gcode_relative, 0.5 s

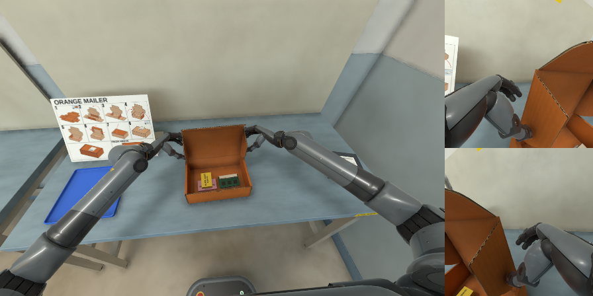R 613 -134 998, -1 78 -63, 98 12 14, 61, tips 15 8 123, 27 86 125, 6 87 125, -16 87 121. L 597 121 1001, 9 -77 -63, -99 1 -15, 65, tips 15 -4 124, 27 -86 125, 6 -86 125, -16 -86 121. Base. Camera 125 -6 1495, 68 -5 -73, -7 -100 0

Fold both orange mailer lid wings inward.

T1 G91 G1 X-6.7 Y20.8 Z15.8 A-0.6 B1.0 C-2.7 S44.8
T1 M100 (thumb) -0.4 4.8 0.2
T1 M100 (index) -0.3 -7.9 0.0
T1 M100 (middle) 0.0 -7.9 -0.6
T1 M100 (ring) 0.6 -8.1 0.0
T2 G91 G1 X-4.6 Y-21.6 Z16.4 A0.5 B0.9 C3.0 S51.9
T2 M100 (thumb) -0.1 -1.2 -0.2
T2 M100 (index) -0.8 7.8 0.0
T2 M100 (middle) 0.0 7.9 0.1
T2 M100 (ring) 0.7 7.8 0.0
